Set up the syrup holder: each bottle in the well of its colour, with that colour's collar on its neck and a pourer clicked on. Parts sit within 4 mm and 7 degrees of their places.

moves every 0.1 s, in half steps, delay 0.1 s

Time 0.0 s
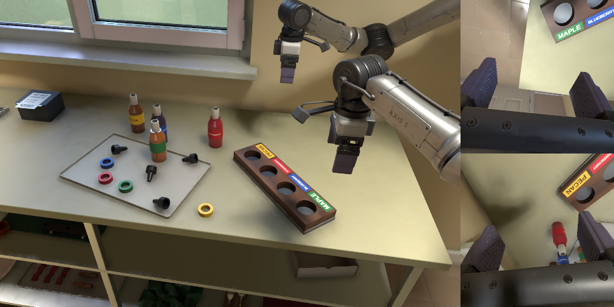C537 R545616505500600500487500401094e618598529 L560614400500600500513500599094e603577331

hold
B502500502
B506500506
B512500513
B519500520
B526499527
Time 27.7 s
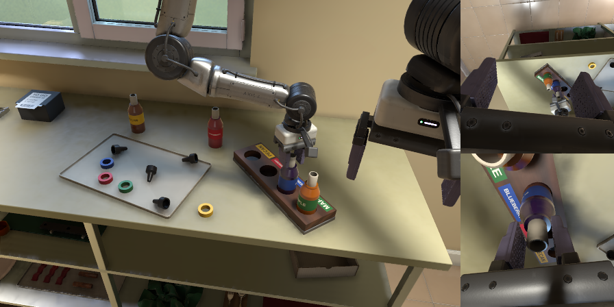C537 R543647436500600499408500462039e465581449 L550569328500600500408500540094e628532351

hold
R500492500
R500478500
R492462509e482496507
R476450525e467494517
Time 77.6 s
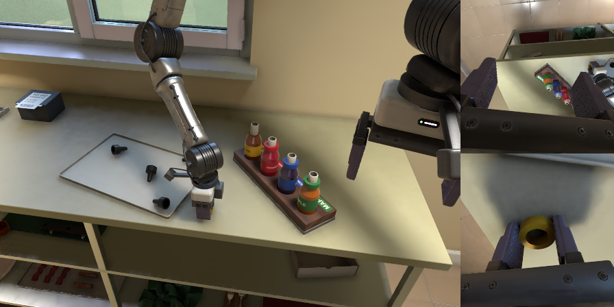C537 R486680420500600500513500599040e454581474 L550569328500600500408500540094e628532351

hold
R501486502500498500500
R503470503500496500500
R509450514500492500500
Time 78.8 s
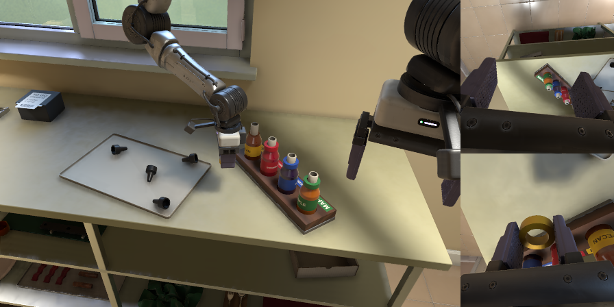C537 R501651445500600499487500599040e444575492 L550569328500600500408500540094e628532351

R554438585502478499500
R555440586500478500500
R555444586500478500500
R549460579500480500500
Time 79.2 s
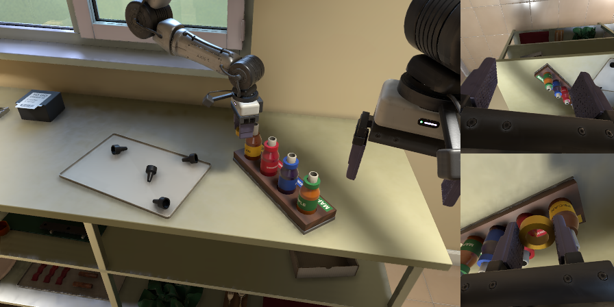C537 R513639462500600500472500596040e444573501 L550569328500600500408500540094e628532351

R539478564500484500500
R526502541500490500500
R515516521
R505514506500498500500
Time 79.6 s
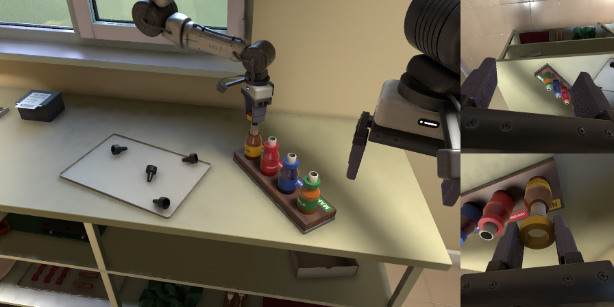C537 R520635474500600500462500593040e447572507 L550569328500600500408500540094e628532351

R501506502
hold
hold
R500512497
R500524497
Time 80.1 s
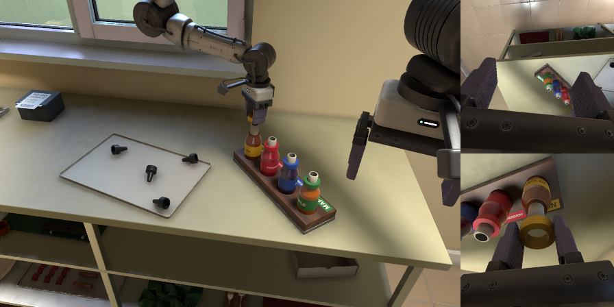C537 R520637474500600500462500592040e448573507 L550569328500600500408500540094e628532351

R500530497
R500528500
R500534500
R500542500
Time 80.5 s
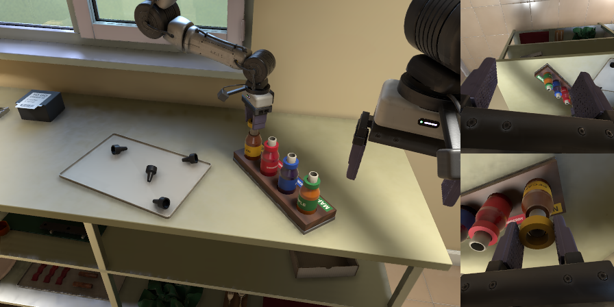C537 R520642474500600500462500592040e449574507 L550569328500600500408500540094e628532351

R500536500
R500520500
R500508500
hold
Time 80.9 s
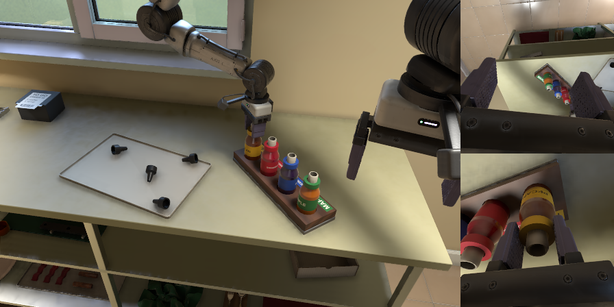C537 R521649474500600500462500592040e450575506 L550569328500600500408500540094e628532351

hold
R500500500
hold
hold
hold
R500500500500500500518
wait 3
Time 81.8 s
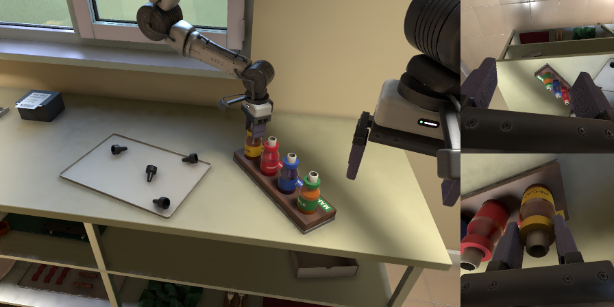C537 R521649474500600500462500592043e451575506 L550569328500600500408500540094e628532351

hold
hold
R500494500
R498480501
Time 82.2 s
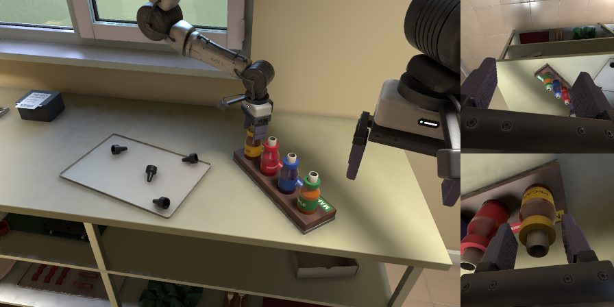C537 R521649474500600500462500592058e450575506 L550569328500600500408500540094e628532351

R493464501503494500500
R482448497507484499500
R461450490512474498491
R433470485514468499500
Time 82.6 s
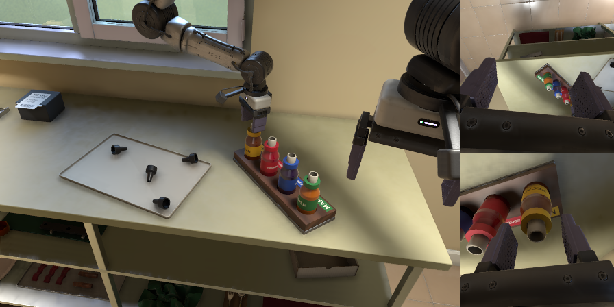C537 R517640473500600504453497588058e445572504 L551569328500600500408500540094e628532351

R412496481516466497500
R407518478515464496500
R407530478513464494500
R410536478515466493500
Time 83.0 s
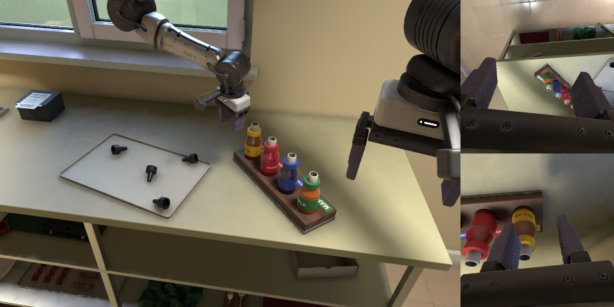C537 R501641470501599513434490575049e434567499 L550569328500600500408500540094e628532351

R408538480515466493500
R411540480515466493500
R412540481514466491500
R411538480515466490500
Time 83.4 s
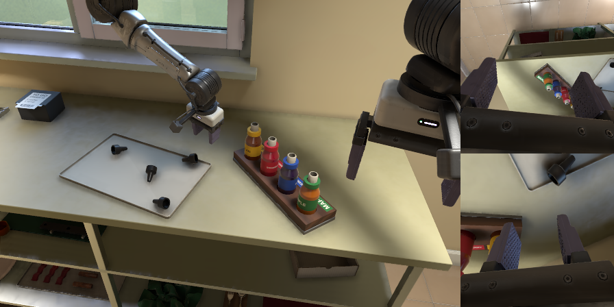C537 R482649466501597524418487556049e423561491 L550569328500600500408500540094e628532351

R410538478515466490500
R411538480514466489500
R412538481513466487500
R410536481514466486500
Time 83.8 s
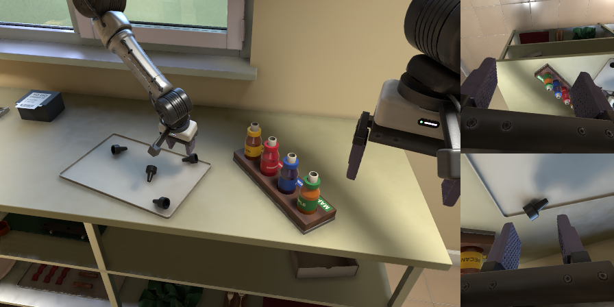C537 R464657462502594534406490533049e418557484 L550569328500600500408500540094e628532351

R414536480514468486500
R424532480513470487500
R439526485510476490500
R454520488505484493500
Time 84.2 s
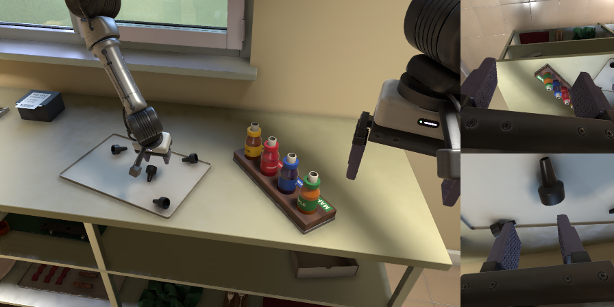C537 R447664458503590543401498511049e417556477 L550569328500600500408500540094e628532351

R469512494503492497500
R487506497502496499500
hold
hold
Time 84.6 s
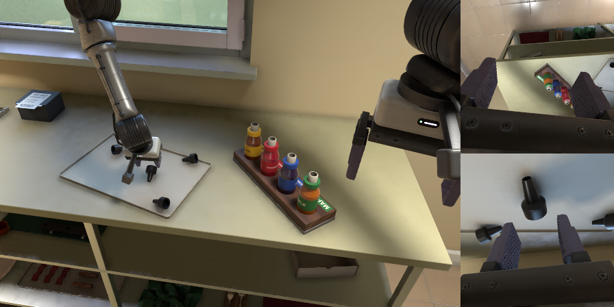C537 R442666457502589545400500505049e417556474 L550569328500600500408500540094e628532351

hold
R500516500
R500534500
R501546502
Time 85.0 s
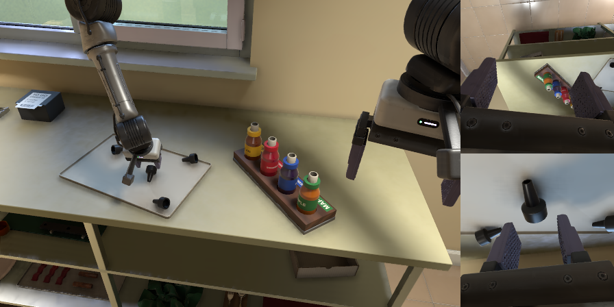C537 R442668457502589545400500505049e418557473 L550569328500600500408500540094e628532351

R501546502500500500471
R500534500
R499520498
R499508498
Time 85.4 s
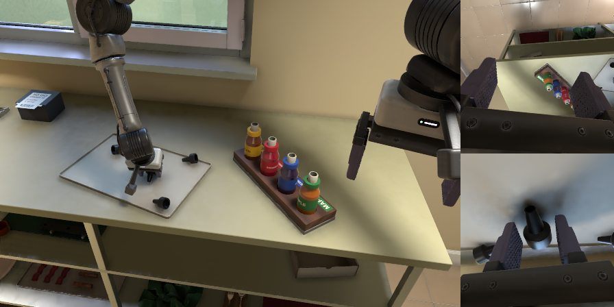C537 R442677457502589545400500505035e424563470 L550569328500600500408500540094e628532351

hold
hold
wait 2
R503488500498500501500
R507478499494500502500
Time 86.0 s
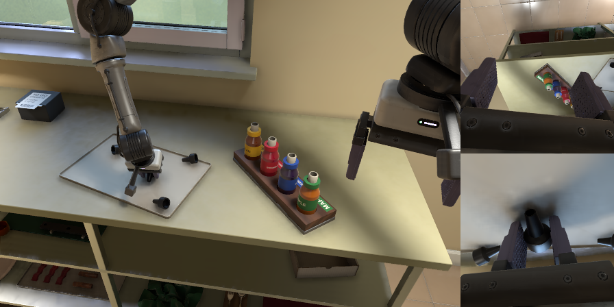C537 R442676457502589545400500505031e424563471 L550569328500600500408500540094e628532351

R520470496488502507500
R538470492480504511500
R557470487472504513500
R567468487467506514500
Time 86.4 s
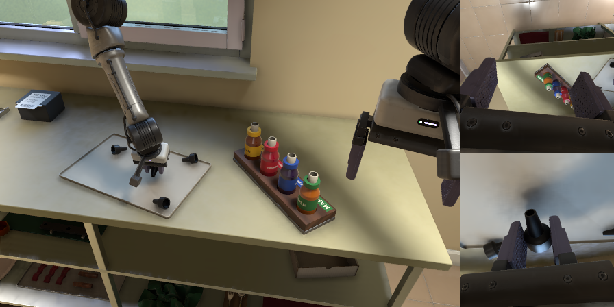C537 R449670455496594533401493508031e420559475 L550569328500600500408500540094e628532351

R573468484464506516500
R574468483464506516500
R576468482463506515500
R573468482463506515500
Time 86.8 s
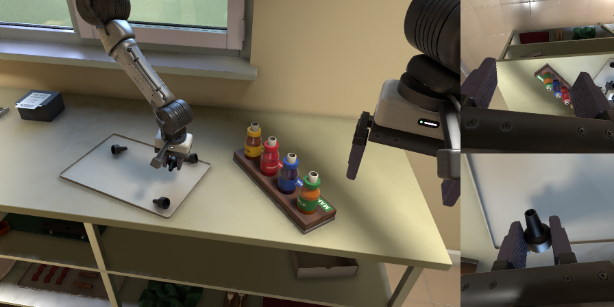C537 R462664452488598512402486514031e421560480 L550569328500600500408500540094e628532351

R571466483463506515500
R573466482462506513500
R574464483462506513500
R574464483462506513500
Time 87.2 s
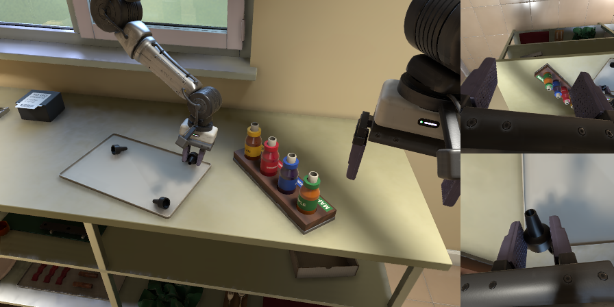C537 R477657448478597487404481522031e427565486 L550569328500600500408500540094e628532351

R574464483462506513500
R574464483463506512500
R573464484462504510500
R571464483462504510500
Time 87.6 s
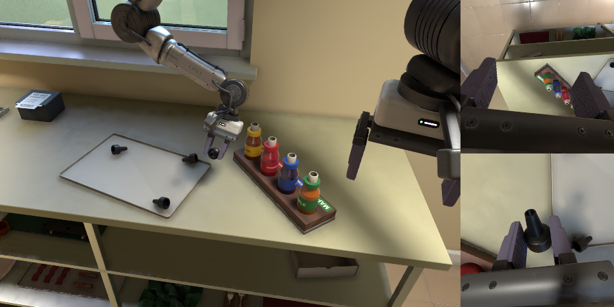C537 R492649445468587463407480532031e438572490 L550569328500600500408500540094e628532351

R573464484460504512500
R575462485460504512500
R575460485462504510500
R574462483462504510500
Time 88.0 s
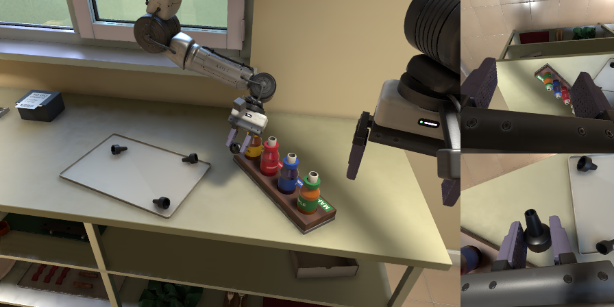C537 R507642442460571442410482540031e451579491 L550569328500600500408500540094e628532351

R574462486461502509500
R574462486461502509500
R574462486462502508500
R578464485462502508500e583514504
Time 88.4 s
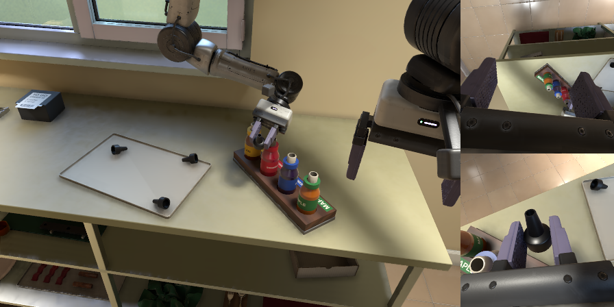C537 R524633438454547425412489547031e470585490 L550569328500600500408500540094e628532351

R579474487461500509500e595508518
R578486491462500508500e597504511
R562506491467500507500e583504494
R542522489473500504500e570502491
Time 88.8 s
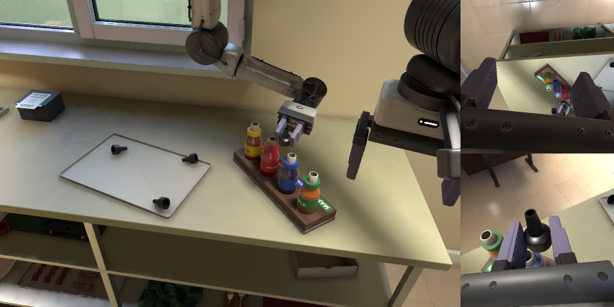C537 R538629436452526416413496549031e485586492 L551569328500600500408500540094e628532351

R522528495483498504500e550498498
R508524501491498502500e531496503
hold
R499506498
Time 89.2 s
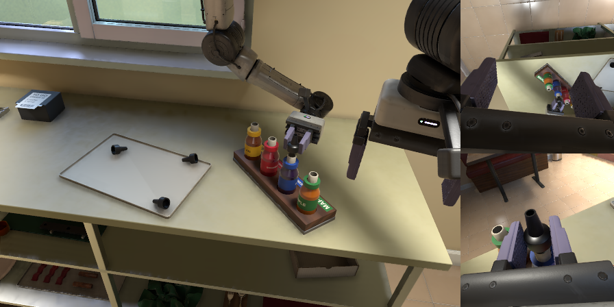C537 R543634435452515414413500548031e496586491 L550569328500600500408500540094e628532351

R500500500500500500500
R500500500
R500502500
R500510500
R500520500
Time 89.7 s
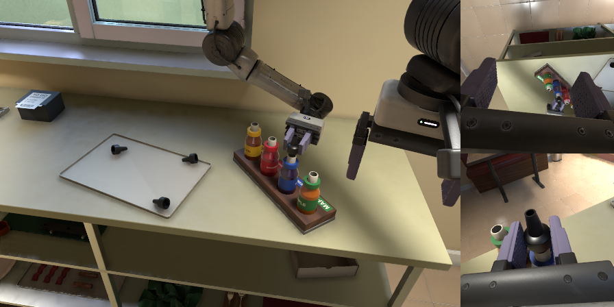C537 R543635435452515414413500549031e497586490 L550569328500600500408500540094e628532351

R500524500
R502522499
R502514499
hold
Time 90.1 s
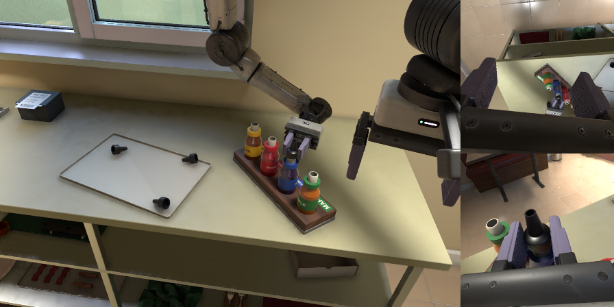C537 R543639435452514413413500548031e500585489 L550569328500600500408500540094e628532351

hold
hold
R500508500
R500516500
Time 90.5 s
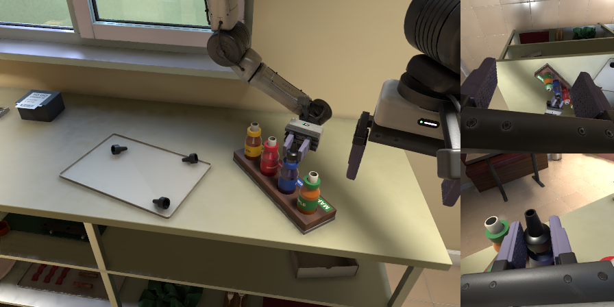C537 R543640435452515414413500548031e500585489 L550569328500600500408500540094e628532351

R499522498
R499522498
R497522500
hold
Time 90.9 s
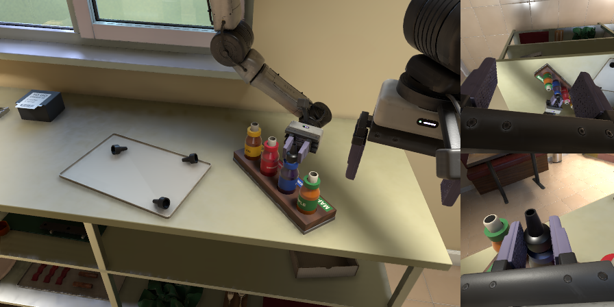C537 R543641435452512413413500549031e502585488 L550569328500600500408500540094e628531351

R497514500
R497504500
R498496501
R500490503
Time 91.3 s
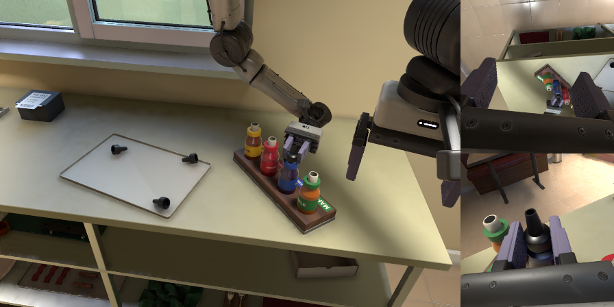C537 R543641435452514413413500549031e501586489 L550569328500600500408500540094e628532351

R500488503
R500492500500500500500
hold
hold
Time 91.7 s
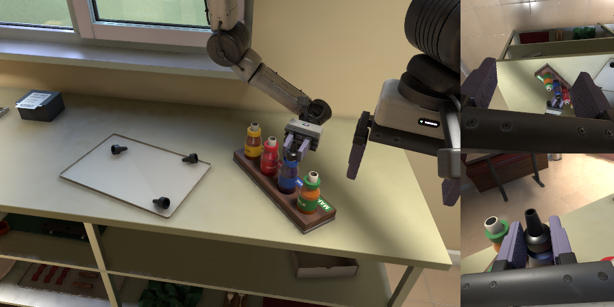C537 R543639435452515413413500548031e500586489 L550569328500600500408500540094e628532351

R501506502496500501500
R500512503494500502517
hold
hold
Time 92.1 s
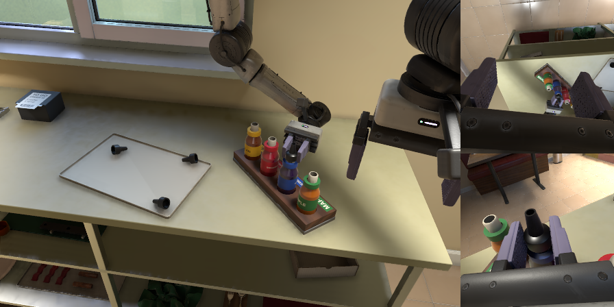C537 R543641435452512413413500548031e501585489 L550569328500600500408500540094e628532351

hold
hold
hold
R499498498
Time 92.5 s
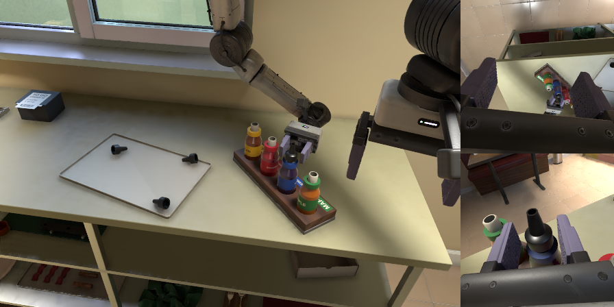C537 R543641435452512413413500548048e502585489 L550569328500600500408500540094e628532351

R500484500
R498466501502500499500
R488444505505502493500
R472432510511502491500
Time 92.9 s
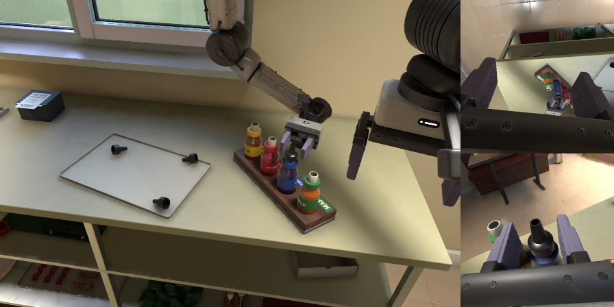C537 R542636435452513413413501549048e499585490 L551569328500600500408500540094e628532351

R441438520514502489500
R413458530515504487500e391488543
R395488537517504486500e388482540
R390512536517504486500e394476535
